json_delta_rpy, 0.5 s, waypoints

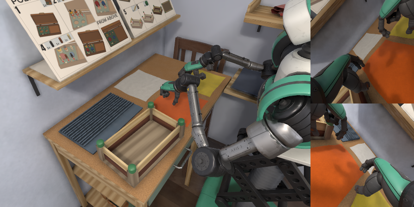R 473 -220 909, 11 -2 -99, 97 24 10, 49, tips 15 14 124, 24 78 125, 7 78 125, -10 40 66, -22 39 59. L 495 -31 912, 12 -1 -99, -89 44 -12, 51, tips 15 -14 124, 24 -79 126, 6 -79 125, -10 -40 66, -21 -39 60. Base. Camera 177 732 1585, 35 -67 -65, -89 -46 0

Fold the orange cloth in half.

{"right": {"position": {"x": 1.0, "y": 2.3, "z": -74.0}, "rotation": {"roll": 0.9, "pitch": 6.2, "yaw": -0.8}, "grip": 0.50, "thumb": {"thumb_x": -0.1, "thumb_y": 0.1, "thumb_z": 0.0}, "index": {"index_x": 0.0, "index_y": -0.3, "index_z": 0.0}, "middle": {"middle_x": 0.0, "middle_y": -0.2, "middle_z": -0.1}, "ring": {"ring_x": 0.0, "ring_y": 0.1, "ring_z": -0.2}, "little": {"little_x": 0.3, "little_y": 0.0, "little_z": -0.5}}, "left": {"position": {"x": -2.7, "y": -11.1, "z": -77.1}, "rotation": {"roll": 0.5, "pitch": 6.4, "yaw": -0.6}, "grip": 0.51, "thumb": {"thumb_x": 0.0, "thumb_y": -1.0, "thumb_z": 0.0}, "index": {"index_x": 0.0, "index_y": 1.0, "index_z": 0.0}, "middle": {"middle_x": 1.0, "middle_y": 0.0, "middle_z": 0.0}, "ring": {"ring_x": -0.2, "ring_y": -0.3, "ring_z": -0.2}, "little": {"little_x": 0.0, "little_y": 0.0, "little_z": 0.9}}, "base": {"forward": -0.2, "left": -0.2, "turn_left": 0.0}}
